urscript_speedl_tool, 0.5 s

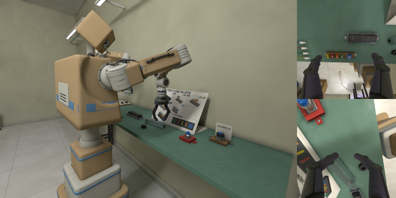R 88 270 839, 0 100 0, -96 0 -28, 41, tips 0 -29 146, 0 28 147. L -197 141 1237, 0 100 0, 70 0 -72, 126, tips 0 75 146, 0 -74 147. Base. Camera 1168, 0 17 99, 100 -2 0

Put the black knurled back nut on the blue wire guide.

speedl(in_tool([-0.115, 0.087, 0.027, 0.00, 0.00, -1.39]), a=5) # right
rq_move(142) # right
set_thumb([0.000, 0.000, 0.000]) # right
set_index([0.000, 0.000, 0.000]) # right
speedl(in_tool([0.000, -0.001, 0.000, 0.00, 0.00, 0.00]), a=5) # left
rq_move(0) # left
set_thumb([0.000, 0.000, 0.000]) # left
set_index([0.000, 0.000, 0.000]) # left
set_base([0.000, 0.000, 0.000])
